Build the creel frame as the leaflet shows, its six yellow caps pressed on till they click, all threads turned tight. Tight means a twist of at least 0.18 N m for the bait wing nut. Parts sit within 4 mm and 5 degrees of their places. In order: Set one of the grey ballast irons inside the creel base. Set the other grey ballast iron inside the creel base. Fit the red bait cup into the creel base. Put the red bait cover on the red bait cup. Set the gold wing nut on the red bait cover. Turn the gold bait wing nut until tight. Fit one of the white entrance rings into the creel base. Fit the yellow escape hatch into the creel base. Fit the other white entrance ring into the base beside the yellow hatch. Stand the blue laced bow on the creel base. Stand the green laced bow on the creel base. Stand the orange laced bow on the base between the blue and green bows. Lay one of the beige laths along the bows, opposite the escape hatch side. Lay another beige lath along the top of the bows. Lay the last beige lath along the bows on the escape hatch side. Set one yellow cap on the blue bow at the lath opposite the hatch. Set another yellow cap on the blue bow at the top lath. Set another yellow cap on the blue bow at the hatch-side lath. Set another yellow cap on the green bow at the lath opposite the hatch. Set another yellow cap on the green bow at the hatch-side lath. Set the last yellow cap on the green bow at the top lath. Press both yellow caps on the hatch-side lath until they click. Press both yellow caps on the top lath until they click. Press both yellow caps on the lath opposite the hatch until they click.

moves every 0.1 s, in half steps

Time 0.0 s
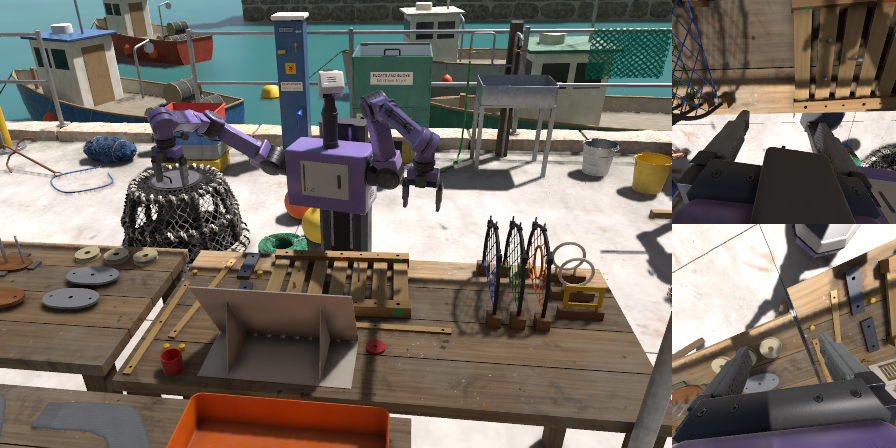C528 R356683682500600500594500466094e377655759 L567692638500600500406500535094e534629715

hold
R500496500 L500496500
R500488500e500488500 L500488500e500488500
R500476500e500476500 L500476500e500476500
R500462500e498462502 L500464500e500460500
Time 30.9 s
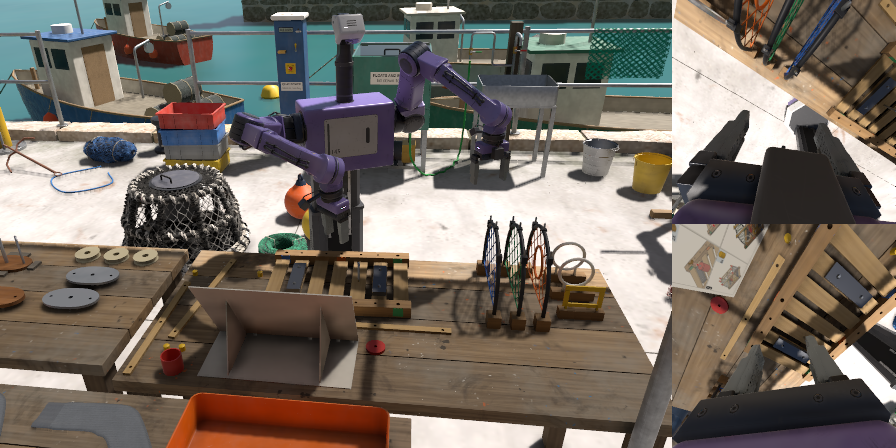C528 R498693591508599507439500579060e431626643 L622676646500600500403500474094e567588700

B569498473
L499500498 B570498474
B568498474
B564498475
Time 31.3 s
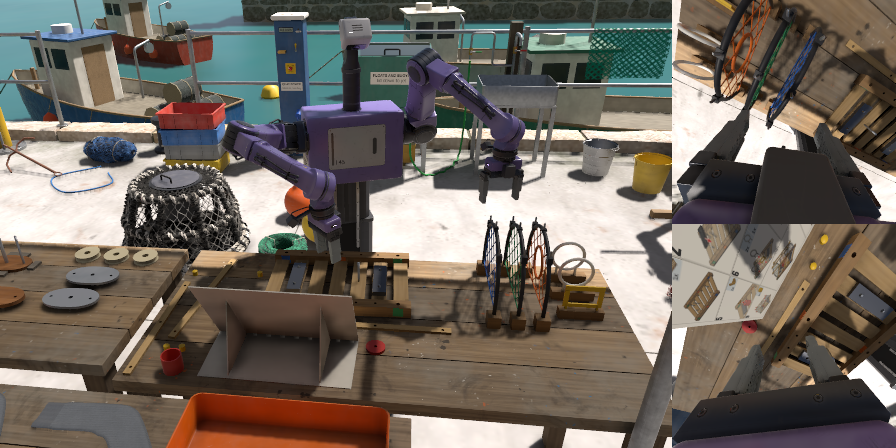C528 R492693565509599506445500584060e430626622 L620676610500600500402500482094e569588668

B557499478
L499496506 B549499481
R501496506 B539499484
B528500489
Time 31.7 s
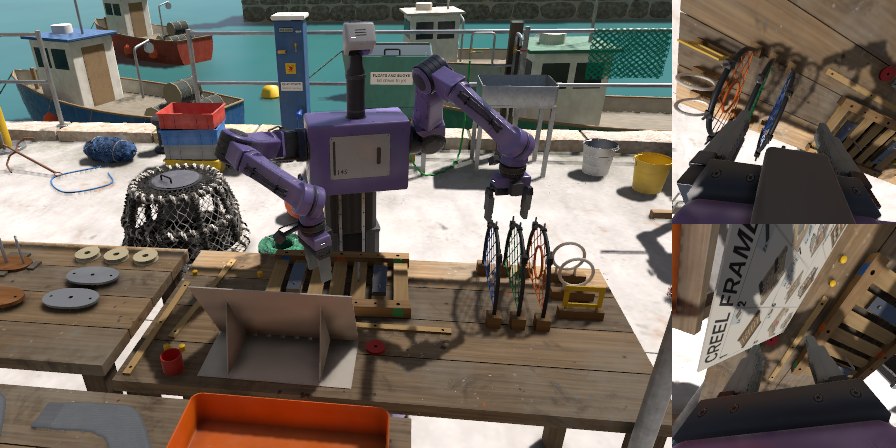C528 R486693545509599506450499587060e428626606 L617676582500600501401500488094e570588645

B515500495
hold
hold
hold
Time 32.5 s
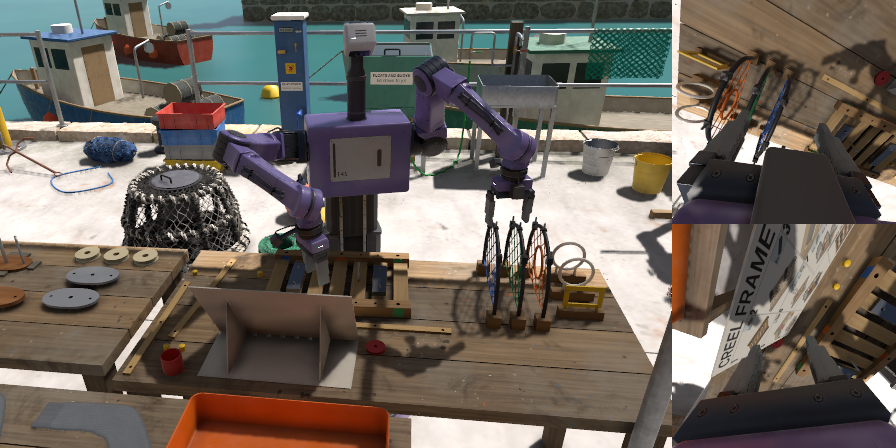C528 R485693542509599506451500587060e427626603 L616676578500600500401500489094e570588640

hold
hold
hold
hold
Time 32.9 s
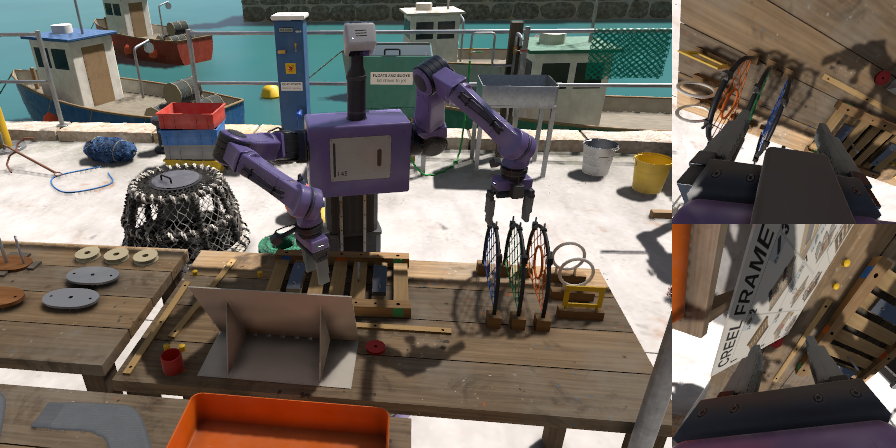C528 R485693543509599505451500587060e427626603 L616675579500600500401500489094e570588640

hold
hold
R475516523500514498518
R450534549502528496500
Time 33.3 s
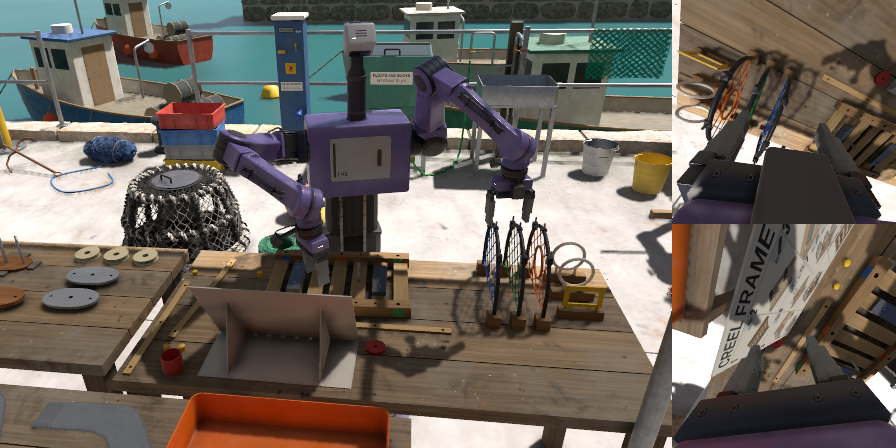C528 R485693543509599505452500588074e427626603 L616675579500600500401500489094e570588640

R426550568503540494500
R417556577503544492500
R412558581501546492500
R414558583503548492500
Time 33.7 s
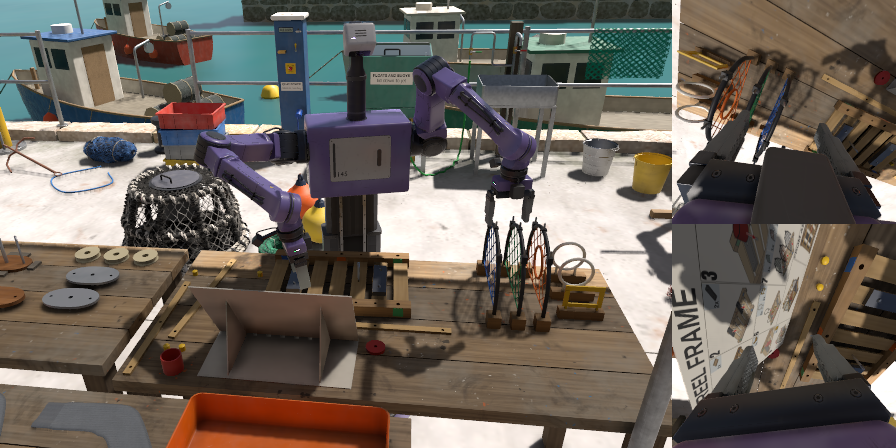C528 R472702554514599503474500596078e409630613 L616675579500600500401500489094e570588640

R416558581503548494500
R416558581503548494500
R415558579501548494500
R413556577501548492500
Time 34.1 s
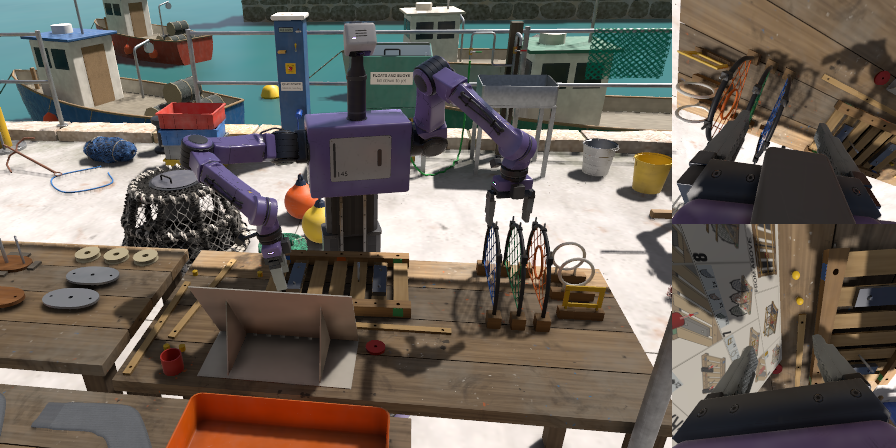C528 R458712567518598499501500600078e394638629 L616675579500600500401500489094e570588640

R409552572501548492500
R404546566499548494500
R399538557499546494500
R392530548499546494500
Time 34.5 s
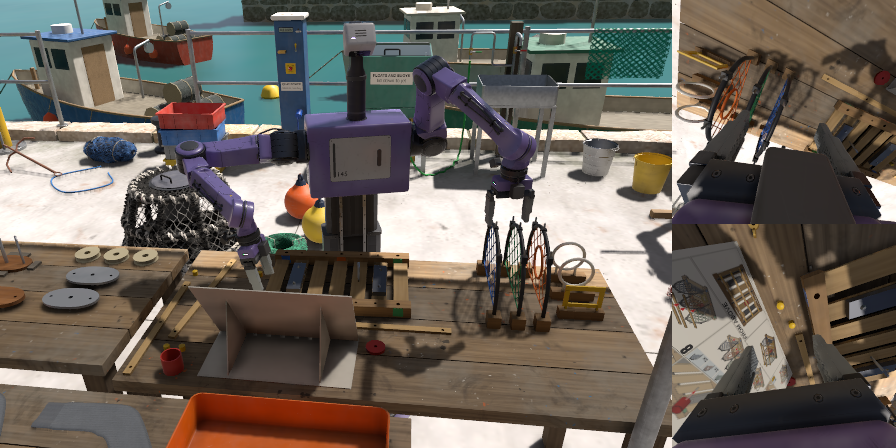C528 R443720578522597493528501596078e385650651 L616675579500600500401500489094e570588640

R383522537499548494500
R376514528499548494500
R371508522496548496500
R367502517496548496500e514534586
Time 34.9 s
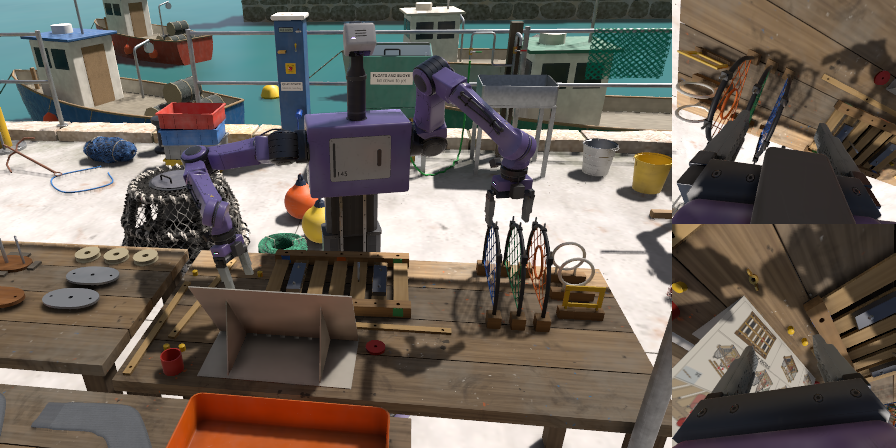C528 R423722584523596486553500585078e385661671 L616675579500600500401500489094e570588640

R368502511496548496500e514524570
R373502504496548496500
R385504487496548496500
R397506470496548498500
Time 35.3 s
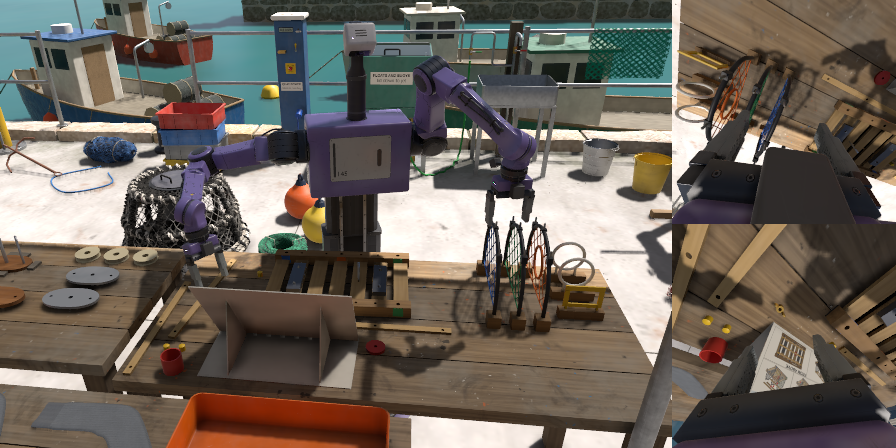C528 R403723585521595477574500567078e387665681 L616675579500600500401500489094e570588640

R415510448494548497500
R432514428494548497500
R450518406492548497500
R464520387494548497500
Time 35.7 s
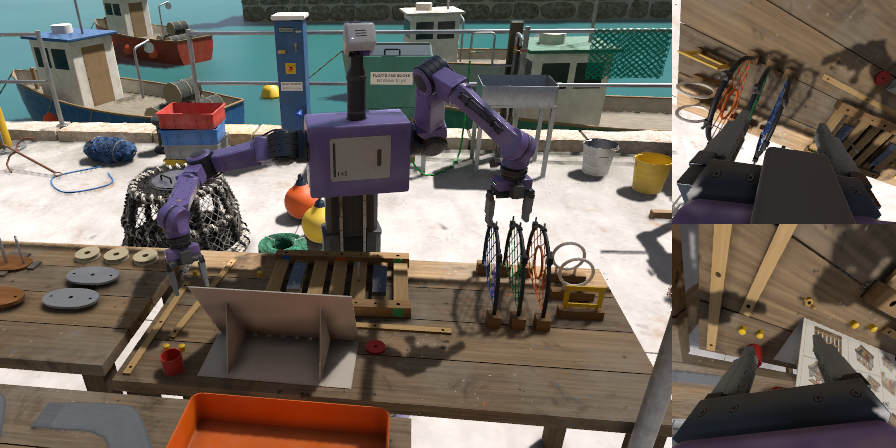C528 R390725575516594470589499545078e386665675 L616675579500600500401500489094e570588640

R476522375492548499500
R481522367492548499500
R479522367492548501500
R475518368492548501500e528378336
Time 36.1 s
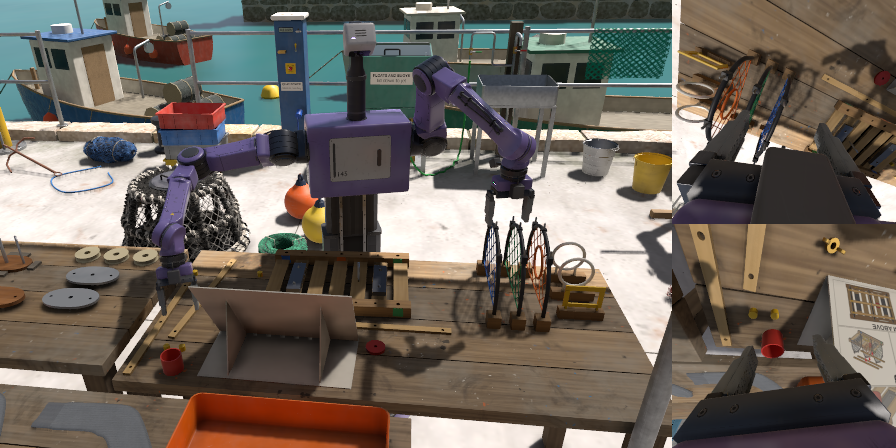C528 R387730554509593463598499520078e384654655 L616675579500600500401500489094e570588640

R475516378492544503500e547404346
R486522390492540501500e558450364
R494528407494532501500e567468373
R496540431494522501500e562486396
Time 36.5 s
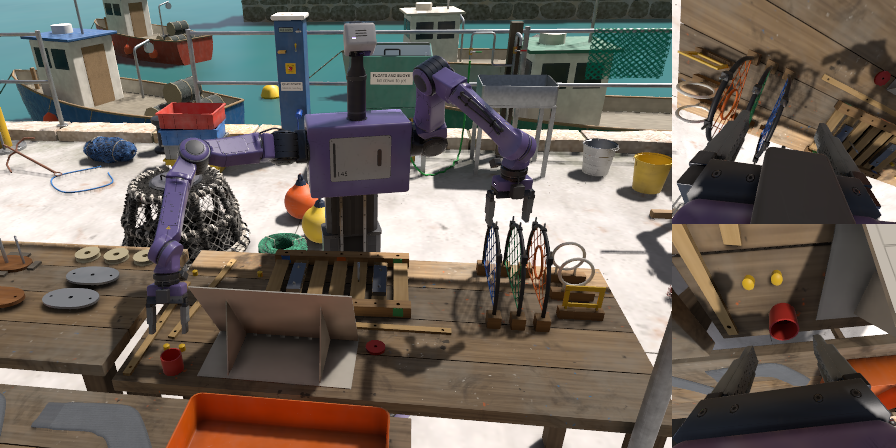C528 R383733536499591459600500496078e393641631 L616675579500600500401500489094e570588640

R497542455496514502500
R500532478
hold
R502504498
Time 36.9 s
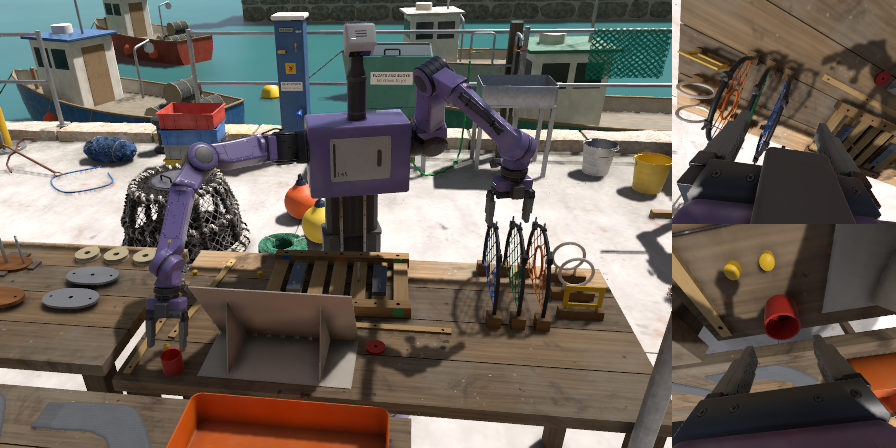C528 R383739531496591458599500490078e399642622 L616675579500600500401500489094e570588641

hold
hold
hold
hold
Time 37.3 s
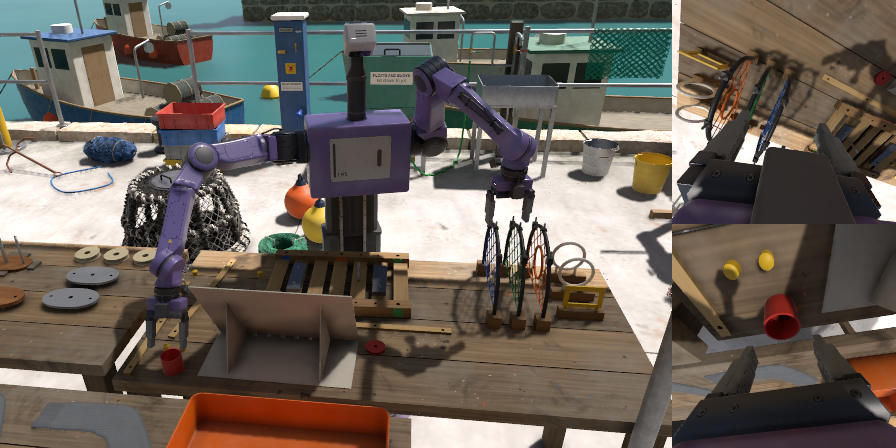C528 R383739530495591458599500490078e399642622 L616675579500600500401500489094e570588641

R500520500
R500538502
R502556502
R502560500
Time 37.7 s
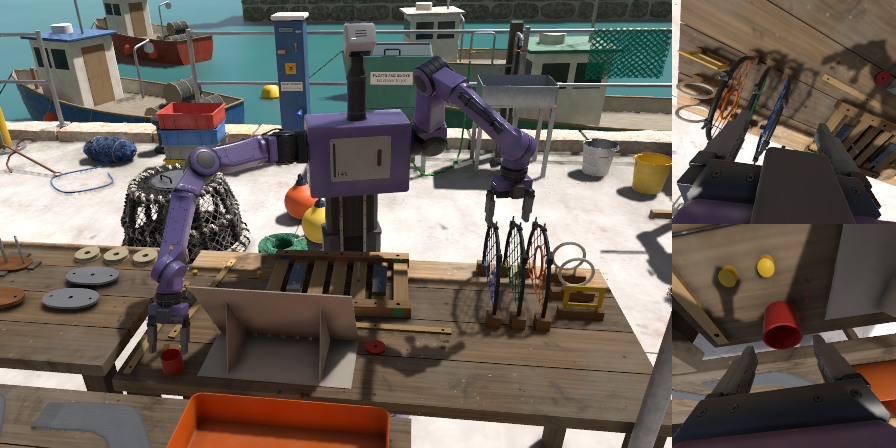C528 R383745531495591458599500490078e400644620 L616675579500600500401500489094e570588641

R502556500
R502550500
R502532502
hold
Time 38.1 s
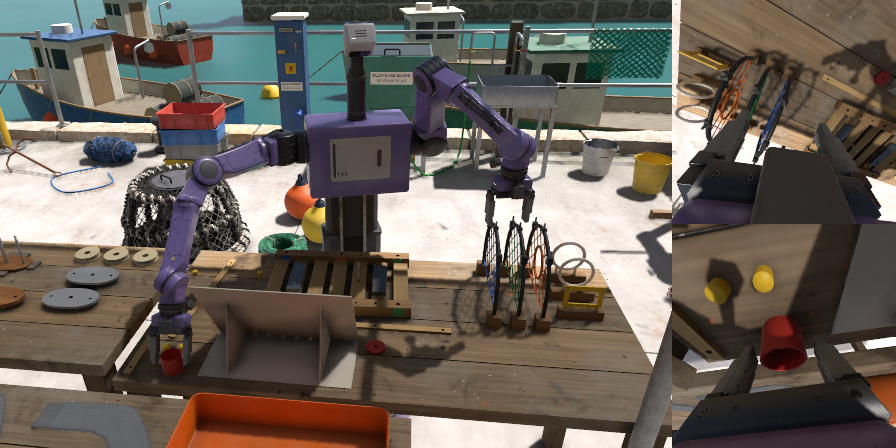C528 R383752531496591458599500490078e402650618 L616675579500600500401500489094e570588641

R500504500
hold
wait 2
R500500500500500500460
R500500500500500500460
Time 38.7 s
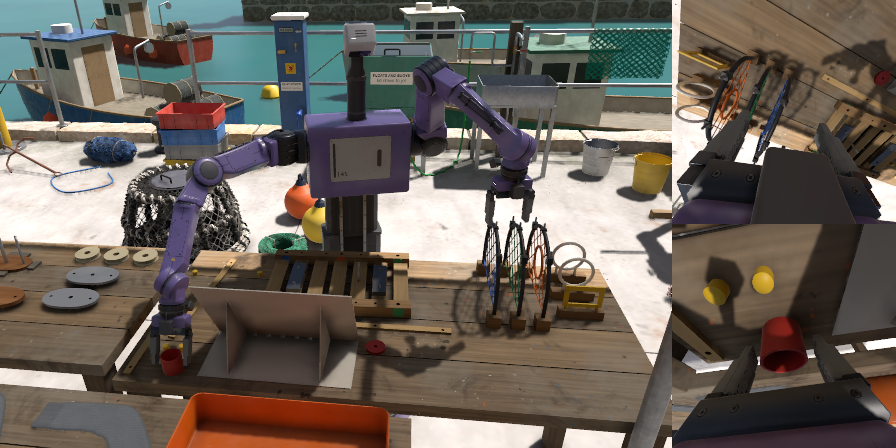C528 R383753531495591458599500490073e402651618 L616675579500600500401500489094e570588641

R500500500500500500460
R500498500500500500490
R500478500500498500490
R500442500500496500490
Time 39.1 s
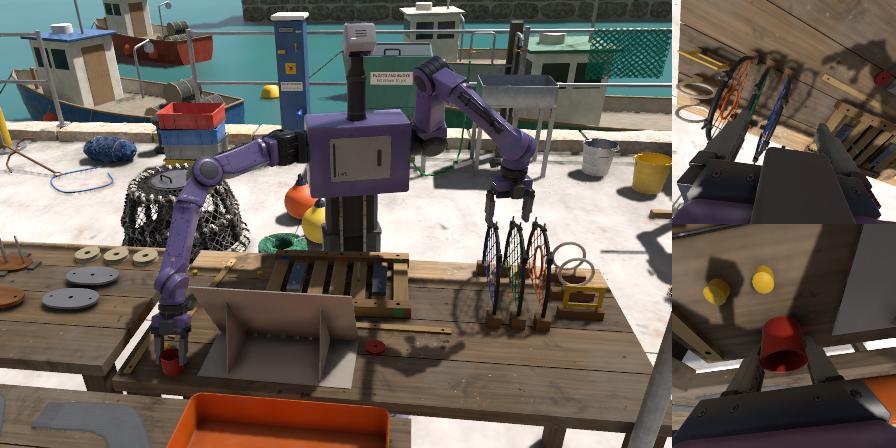C528 R383752531496591458599500490055e402651618 L616675579500600500401500489094e570588641

R502414500500486500500
R504404500500472498500
R506410503500458500500
R506416503500452500500
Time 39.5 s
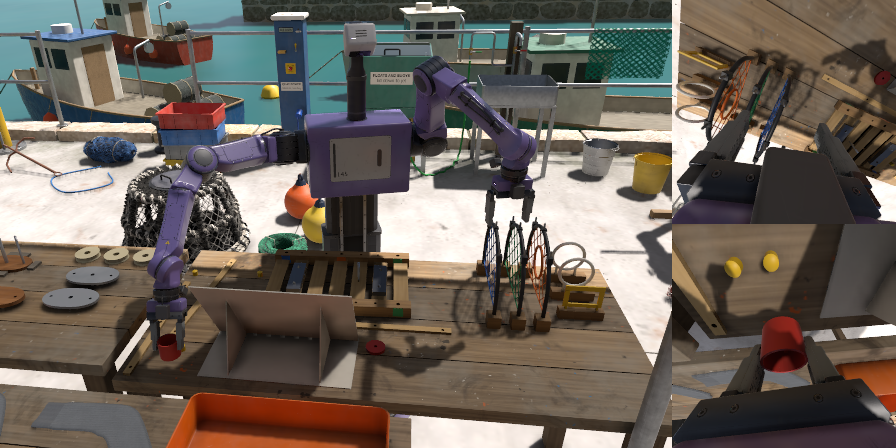C528 R384738531501591458600500502055e397644624 L616675579500600500401500489094e570588640

R506420501500448500500
R506424503500448498500
R503428506500448498500
R498436516500450500500
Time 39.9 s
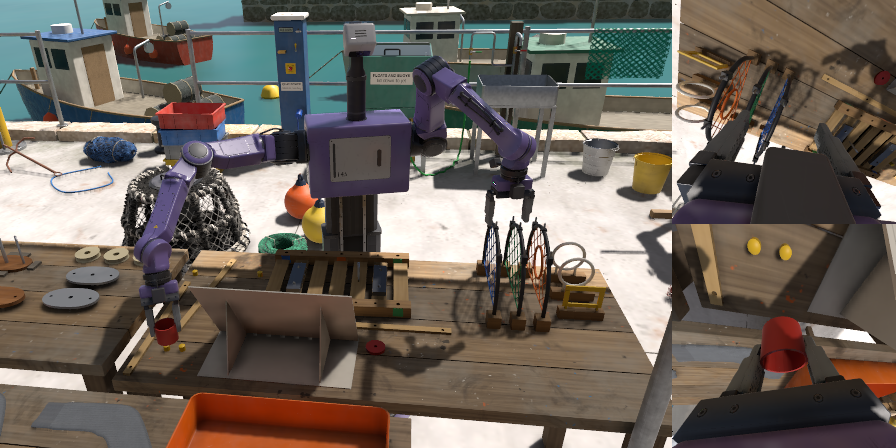C528 R384726531513591460595500531055e394642628 L616675579500600500401500489094e570588640

R489448525500450500500
R482462538500450500500
R475476547500448500500
R473488557500448500500
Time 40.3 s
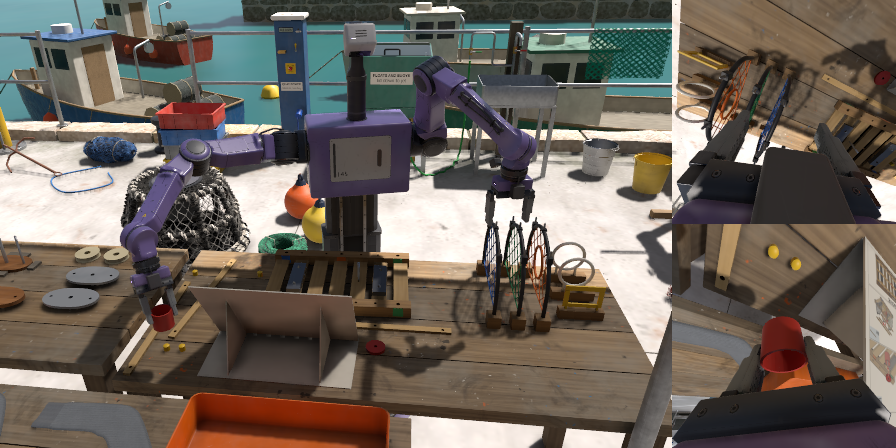C528 R382718536524591465582500557055e392642632 L616675579500600500401500489094e570588640

R479496562500448500500
R493498562500448500500
R511500560500448500500
R530500558500448500500
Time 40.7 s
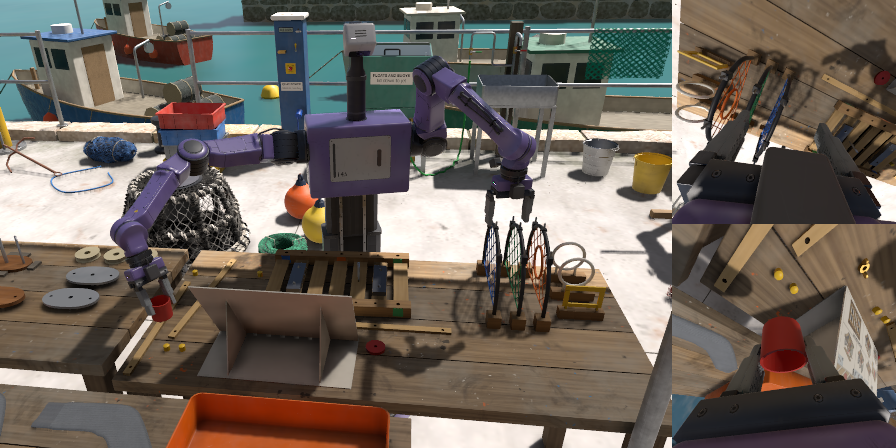C528 R380718546533591473562500578055e390643636 L616675579500600500401500489094e570588640

R546500555500450500500
R558500553500450500500
R565500552500450500500
R567500550502448500500
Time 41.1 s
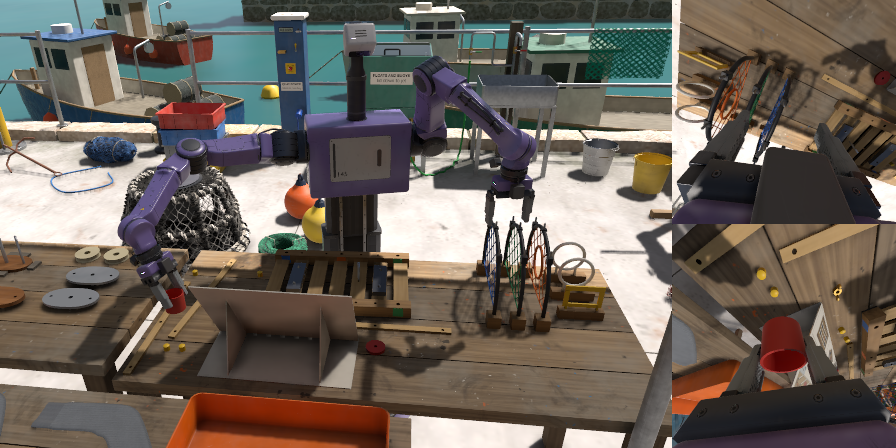C528 R388718555539591483538501593055e387644642 L616675579500600500401500489094e570588640

R567498550502448500500
R567498550502448500500
R567498552500450500500
R567500552500450498500
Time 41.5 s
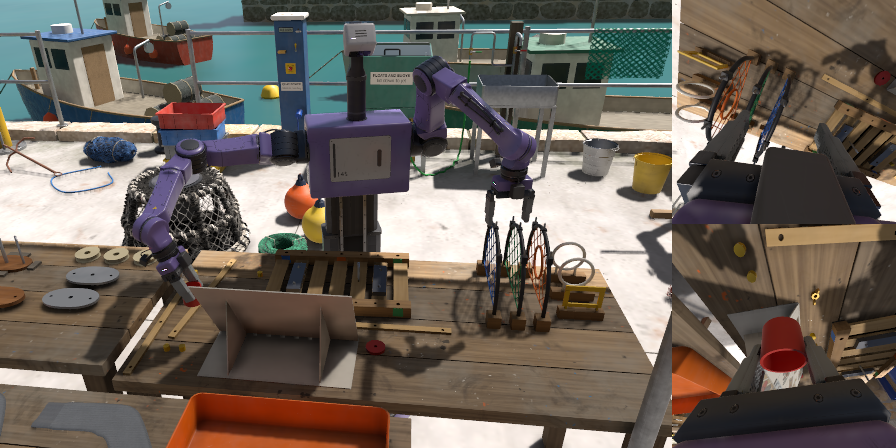C528 R399718563542591496509500600055e386646646 L616675579500600500401500489094e570588640

R567500552500450498500
R565500552500448498500
R565498550500448500500
R565498550500450500500
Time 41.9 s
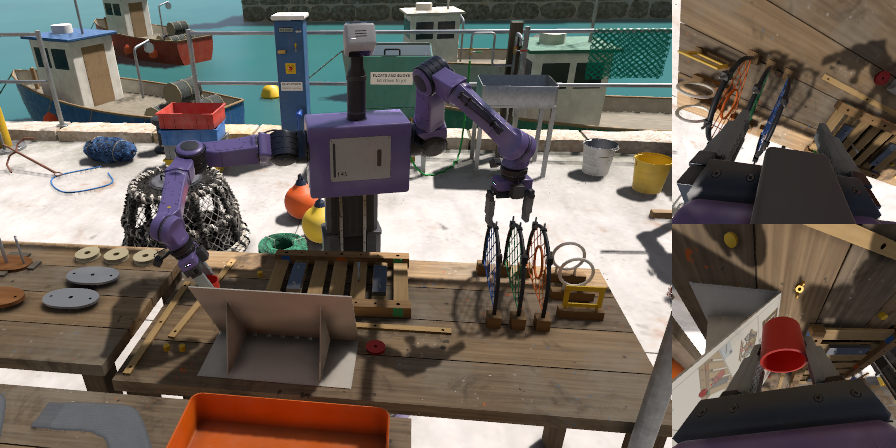C528 R410718572541591508480501598055e385648649 L616675579500600500401500489094e570588640

R565498550502450500500
R563500551502450500500
R563500551500448500500
R563500551500448500500
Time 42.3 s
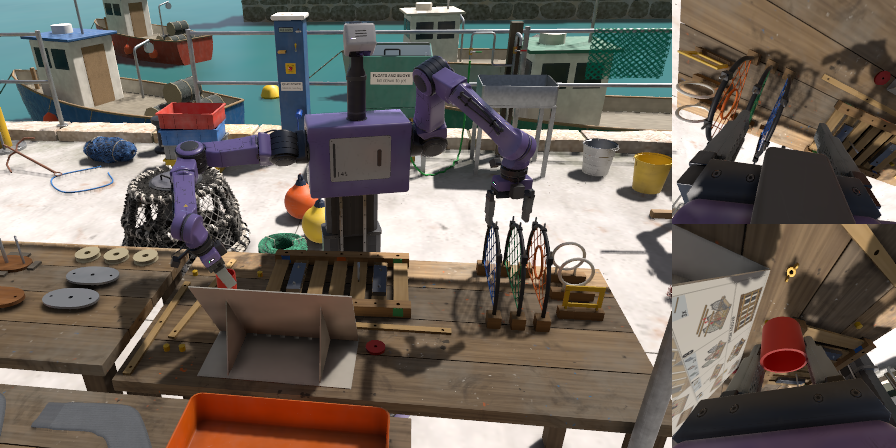C528 R420718580537591520453500588055e385649650 L616675579500600500401500489094e570588640

R552498542500458498500
R533498526500474498500
hold
hold
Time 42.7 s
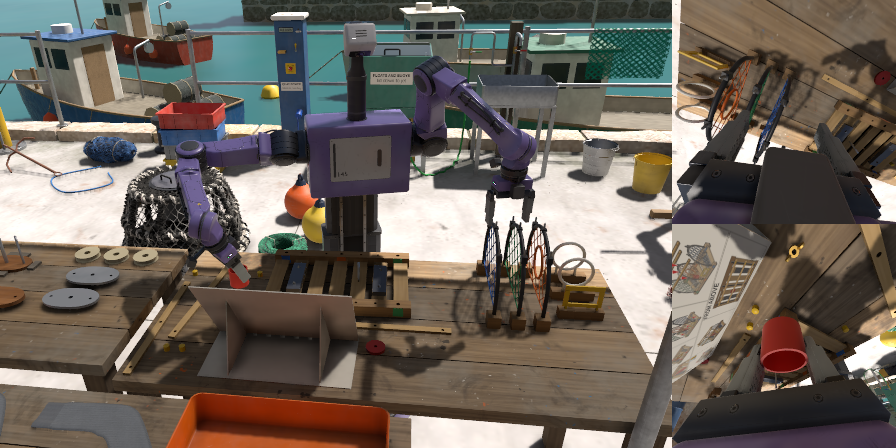C528 R427718585533591526437501578055e385648649 L616675579500600500401500489094e570588640

hold
R518500516500484500500
R539500531500468502500
R558500543500454502500
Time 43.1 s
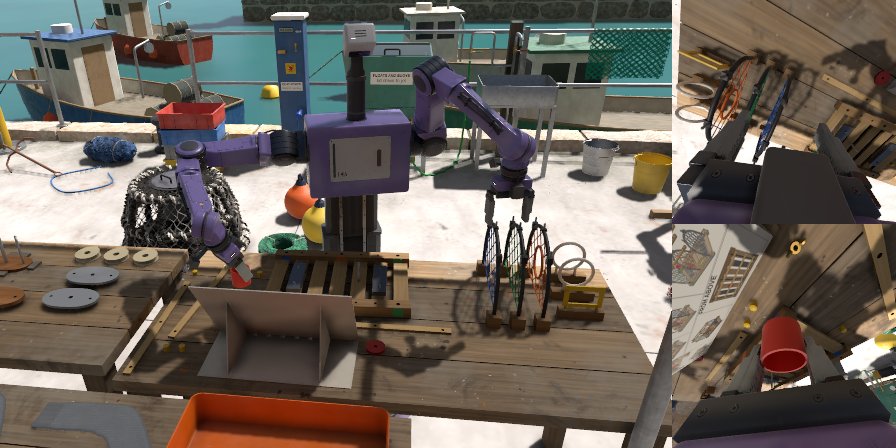C528 R429718587531591528432501573055e385648649 L616675579500600500401500489094e570588641

R563500545500450500500
R563500545500450500500
R564498543500450498500
R564498541500450500500
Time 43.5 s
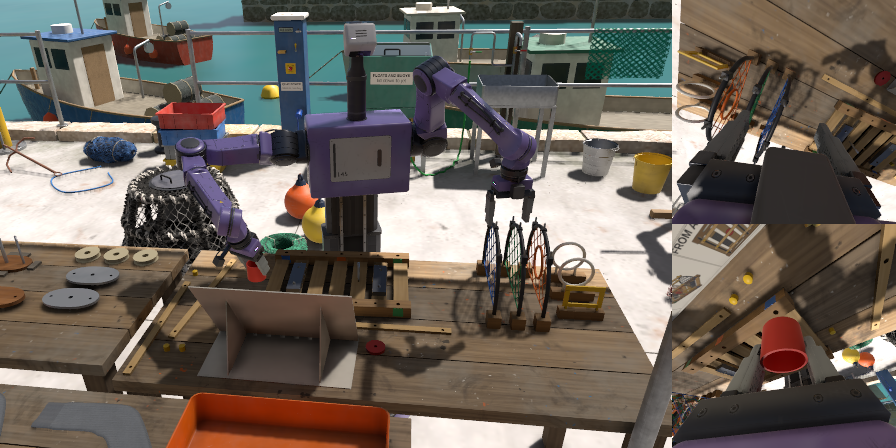C528 R439718595521591536414500551055e387644644 L616675579500600500401500489094e570588641

R564498539502448500500
R566500538500448500500
R566500536500450500500
R566500536500450498500
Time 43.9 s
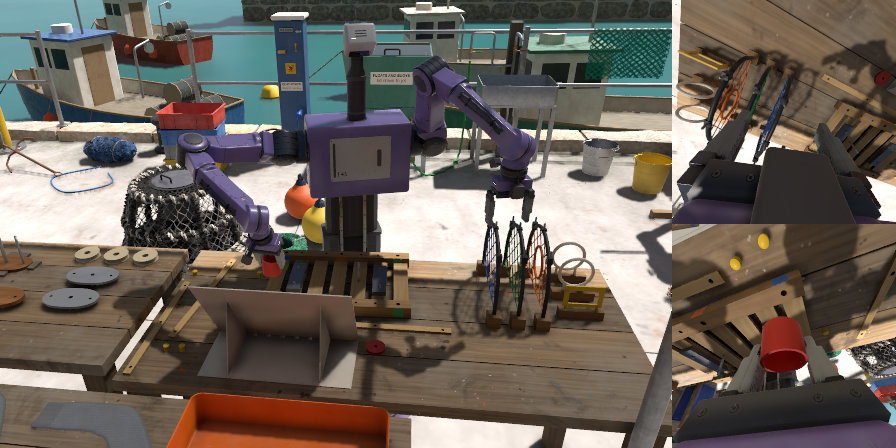C528 R450718601509591541403500523055e391638635 L616675579500600500401500489094e570588641

R567498534500450498500
R567498532500450498500
R567500532500450498500
R567500530500450500500
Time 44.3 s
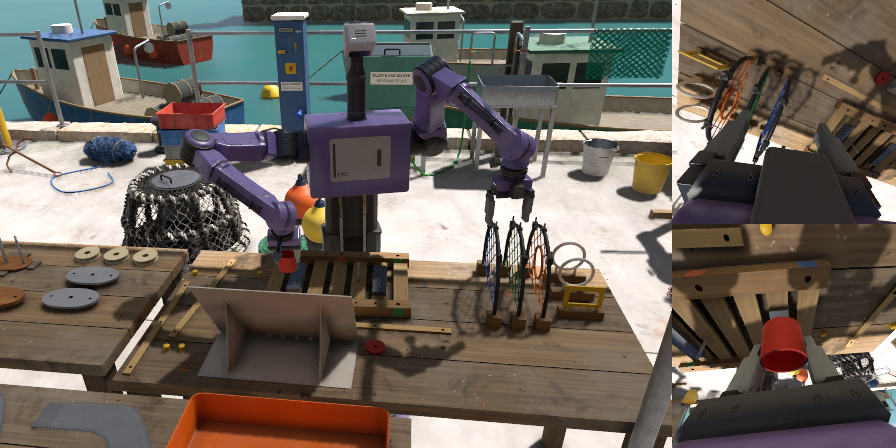C528 R461718606498591542400500495055e399632625 L616675579500600500401500489094e570588641

R569500530500450500500
R569500530500450500500
R569500530500450498500
R567500528500450498500
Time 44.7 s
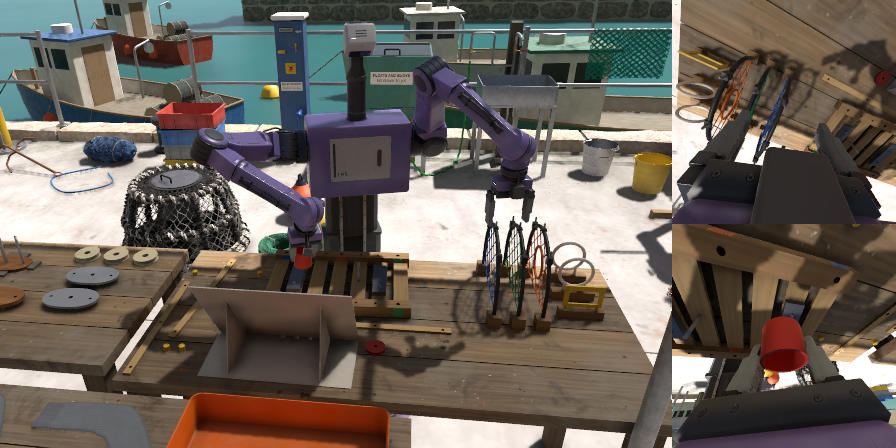C528 R472718611485591540406500466055e410628613 L616675579500600500401500489094e570588641

R567498528500450498500
R567498528500450500500
R569498528500450500500
R569500528500450500500
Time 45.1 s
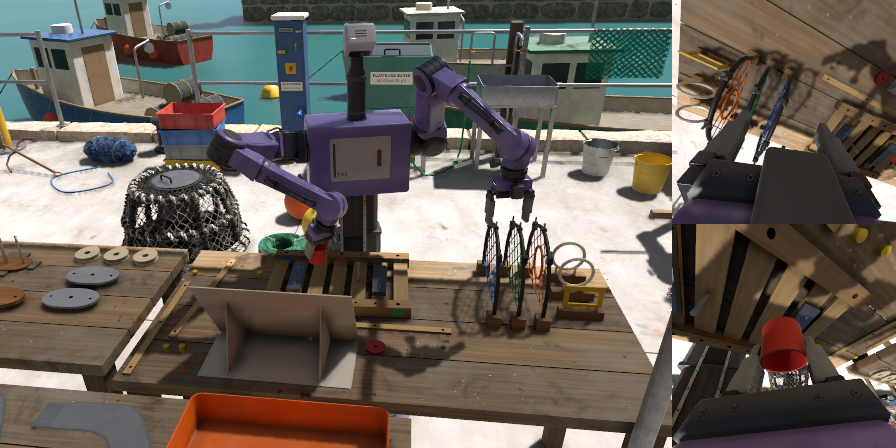C528 R483718616475591534419500441055e425626604 L616675579500600500401500489094e570588641

R570500526500450498500
R570500526500450498500
R570500526500450498500
R570500526500450500500
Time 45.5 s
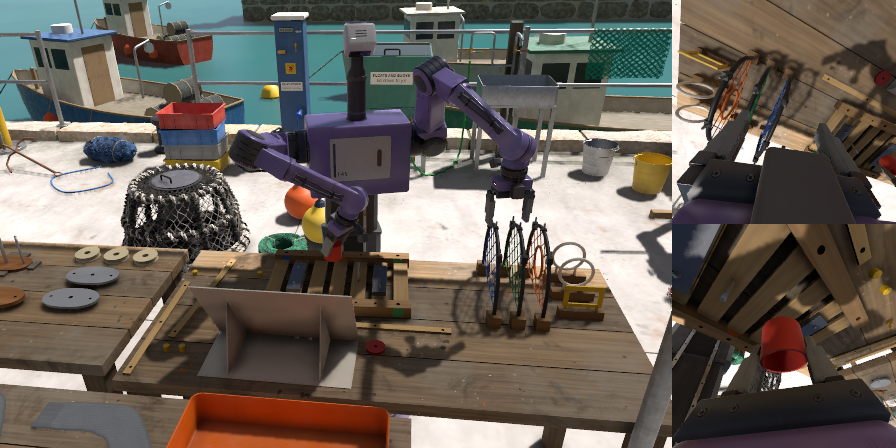C528 R495718620466591525440500420055e442625599 L616675579500600500401500489094e570588641

R570500526500450500500
R570500526500450500500
R570500526500450498500
R566506523500448498500
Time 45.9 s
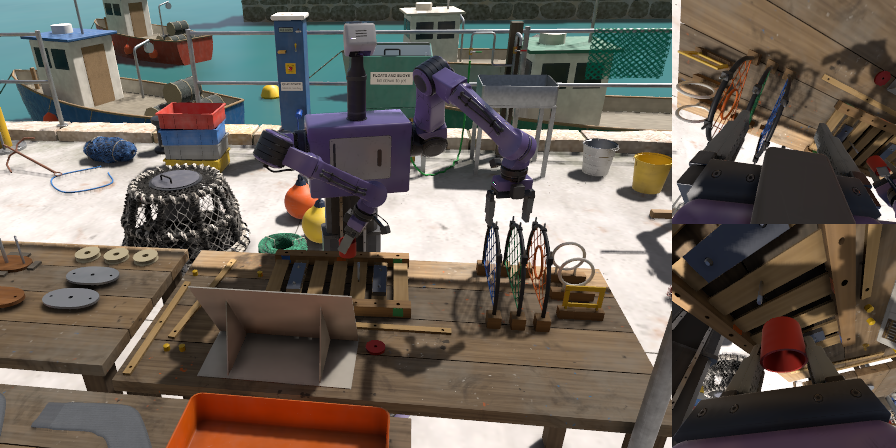C528 R506718624460591515465500406055e459624597 L616675579500600500401500489094e570588640

R556516518500452498500
R537536512500462500500
R519550506500476500500
R506544501
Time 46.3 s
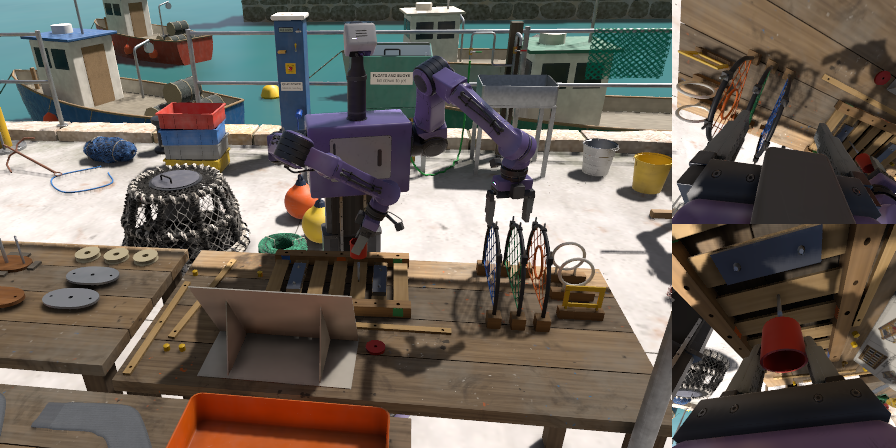C528 R514722627458590505488500401055e471627598 L616675579500600500401500489094e570588640

hold
hold
hold
hold
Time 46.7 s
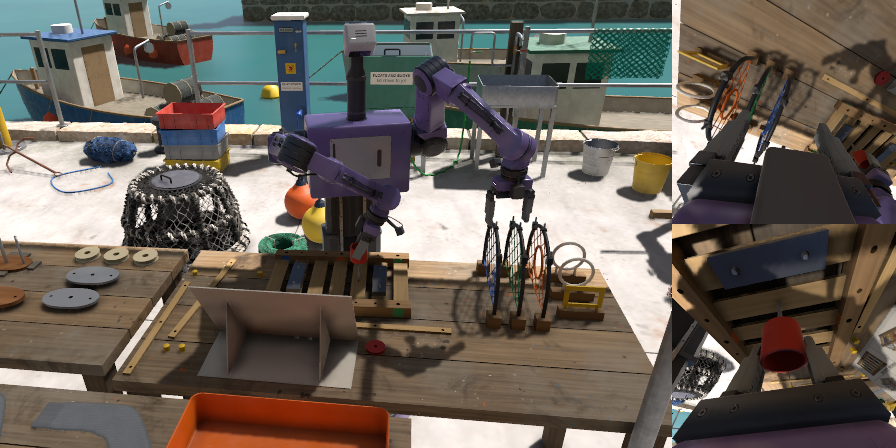C528 R514726626458591504489500401055e473628598 L616675579500600500401500489094e570588641

R500506502
R498514502
R498526502
R500534500
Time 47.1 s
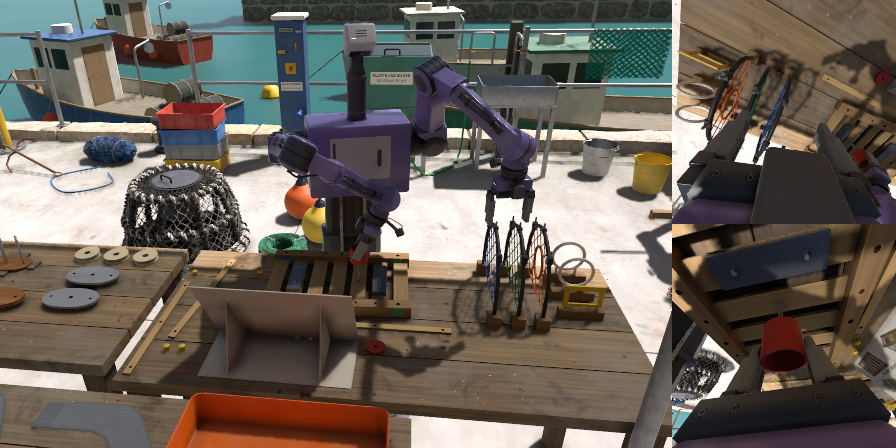C528 R514727627458591504489500401055e473630598 L616675579500600500401500489094e570588641

R500542500
R500544500
R500546500
R500546500
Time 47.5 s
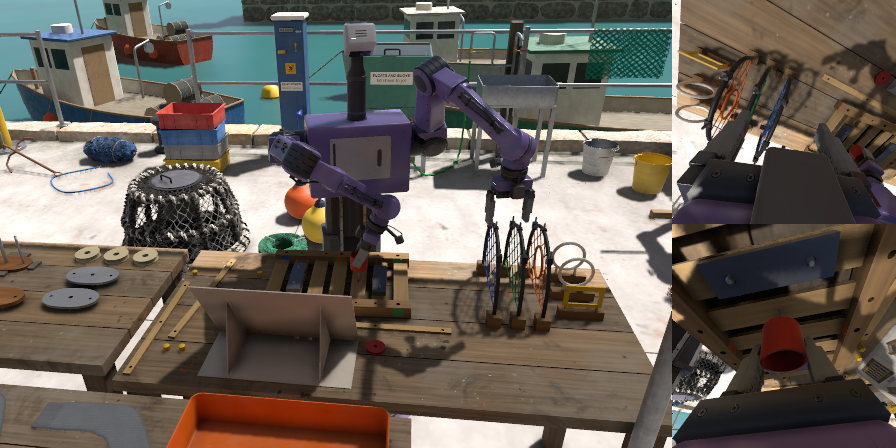C528 R514735627458591504489500401055e475634597 L616675579500600500401500489094e570588641

R500546500
R500544500
R500546500
R500544502
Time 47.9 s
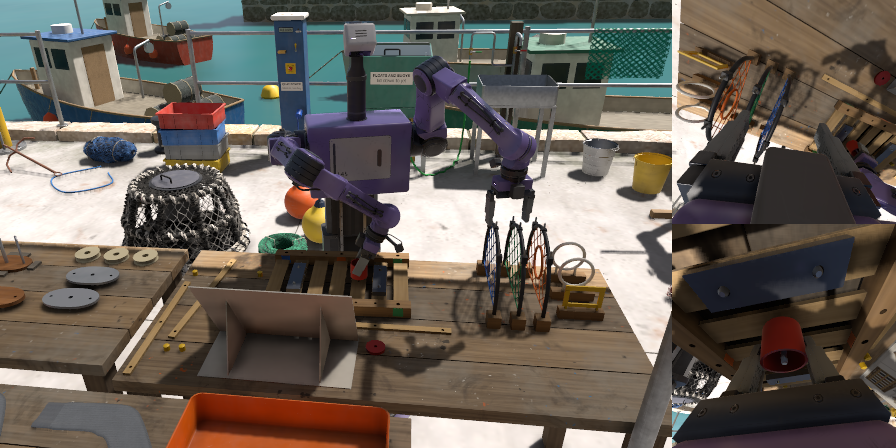C528 R514742627458591504489500401055e477639597 L616675579500600500401500489094e570588641

R500534502
R500522500
hold
hold
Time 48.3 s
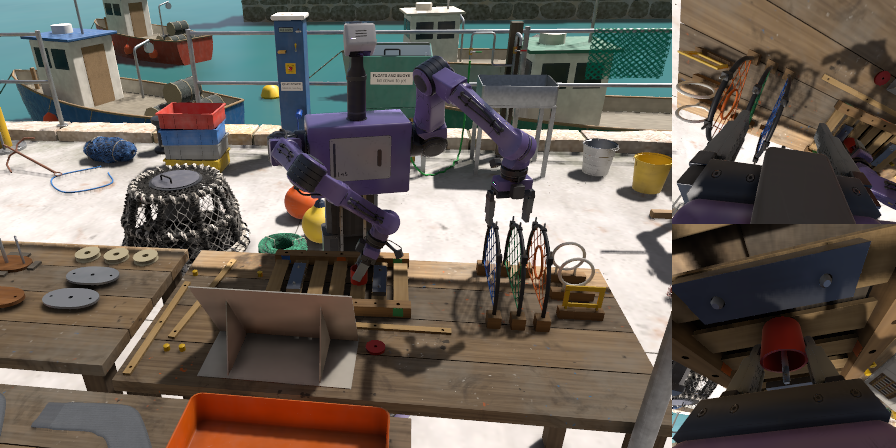C528 R514747627458591504489500401055e479643597 L616675579500600500401500489094e570588641

R500502500
hold
hold
R500502500500500500523
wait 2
